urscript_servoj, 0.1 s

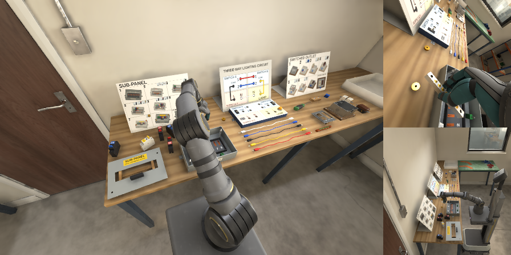R joints -19 48 -41 69 6 79 104, 542 -103 127, 11 19 -98, -46 -86 -22, 6, tips 14 31 104, 18 50 106, 4 49 105. Torso joints 560. Base. Camera 15 133 682, 64 -22 -74, -32 -95 0
servoj([-0.3372, 0.8302, -0.7197, 1.1977, 0.1019, 1.3708, 1.8075])
rq_move(235)
set_thumb([0.014, 0.031, 0.104])
set_index([0.018, 0.050, 0.106])
set_middle([0.004, 0.049, 0.105])
set_torso([0.560])
set_base([0.000, 0.000, 0.0000])

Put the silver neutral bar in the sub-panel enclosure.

servoj([-0.3388, 0.8510, -0.7621, 1.1820, 0.2359, 1.5380, 2.1962])
rq_move(255)
set_thumb([0.016, 0.049, 0.096])
set_index([0.017, 0.038, 0.101])
set_middle([0.004, 0.043, 0.102])
set_base([0.000, 0.000, 0.0001])
